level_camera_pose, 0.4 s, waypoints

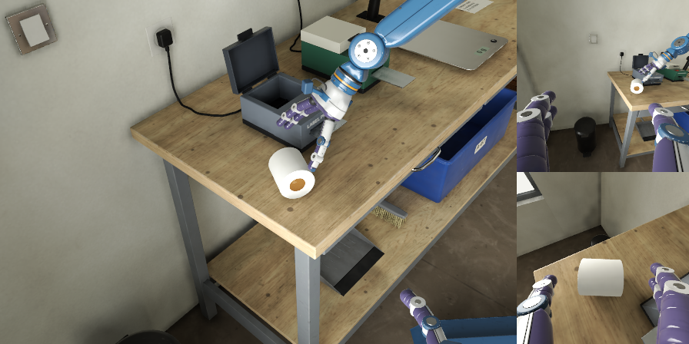R 40 662 851, -61 77 -18, -34 -5 94, 126, tips 0 -75 146, 12 74 146, -12 74 146. L 94 551 332, -58 18 80, 81 4 58, 126, tips 0 75 145, 12 -74 147, -12 -74 147. Camera 1680, -5 66 75, 100 7 0
R510665463439577482466495594126t500500500i500500500m500500500 L523638333442518580581504558126t500500500i500500500m500500500

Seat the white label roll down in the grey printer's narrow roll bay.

R510666463438577483464492593126
